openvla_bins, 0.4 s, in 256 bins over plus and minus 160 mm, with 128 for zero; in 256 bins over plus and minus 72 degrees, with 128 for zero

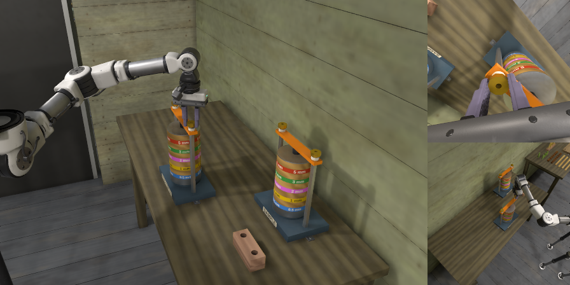R -77 -68 1343, 0 87 49, -97 -11 20, 29. Base. Camera 1673, 0 -87 -49

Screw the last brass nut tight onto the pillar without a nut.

128 128 128 128 198 167 0 128 128 128
